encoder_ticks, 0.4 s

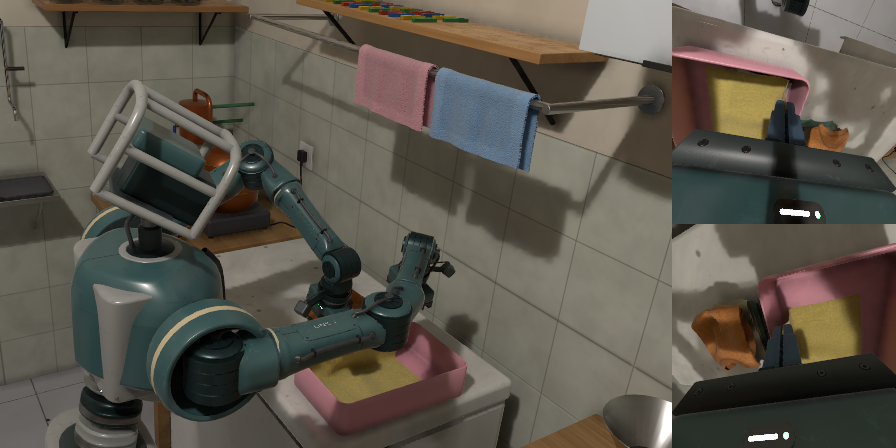R joints 90 3 -86 48 93 -77 -136, 612 21 131, 12 25 -96, 2 -97 -25, 2. L joints 118 3 -118 98 116 -77 81, 390 15 130, -1 24 -97, 0 97 24, 2. Torso joints 395. Base. Camera -289 -1035 927, 51 77 -39, 85 -52 8
3068,2086,1065,2598,3103,1167,505,2,3392,2087,704,3158,3365,1169,2972,2,395,0,0,2048

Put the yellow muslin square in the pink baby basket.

3038,2127,1070,2623,3105,1183,479,0,3366,2024,689,3105,3369,1175,2978,0,394,0,0,2048
